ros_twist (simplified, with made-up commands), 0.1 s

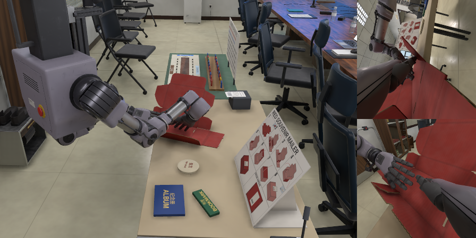R 529 -28 813, -57 19 -80, 60 76 -25, 30, tips 55 104 75, 30 143 97, 5 153 102, -20 146 96, -45 124 83. L 538 133 784, 70 -17 -70, -7 95 -31, 28, tips 54 -104 75, 30 -141 100, 5 -153 102, -20 -145 98, -44 -120 88. Base. Camera -425 -1085 1664, 60 64 -47, 73 -68 1

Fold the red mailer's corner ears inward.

right_twist: {linear: {x: 0.000, y: 0.000, z: 0.000}, angular: {x: 0.00, y: 0.00, z: 0.00}}
right_gripper: {position: 0.029}
right_thumb: {thumb_x: 0.000, thumb_y: 0.000, thumb_z: 0.000}
right_index: {index_x: 0.000, index_y: 0.000, index_z: 0.000}
right_middle: {middle_x: 0.000, middle_y: 0.000, middle_z: 0.000}
right_ring: {ring_x: 0.000, ring_y: 0.000, ring_z: 0.000}
right_little: {little_x: 0.000, little_y: 0.000, little_z: 0.000}
left_twist: {linear: {x: 0.007, y: -0.009, z: -0.008}, angular: {x: 0.00, y: 0.00, z: 0.00}}
left_gripper: {position: 0.028}
left_thumb: {thumb_x: 0.000, thumb_y: 0.000, thumb_z: 0.000}
left_index: {index_x: 0.000, index_y: 0.000, index_z: 0.000}
left_middle: {middle_x: 0.000, middle_y: 0.000, middle_z: 0.000}
left_ring: {ring_x: 0.000, ring_y: 0.000, ring_z: 0.000}
left_little: {little_x: 0.000, little_y: 0.000, little_z: 0.000}
cmd_vel: {linear: {x: 0.000, y: 0.000}, angular: {z: 0.00}}
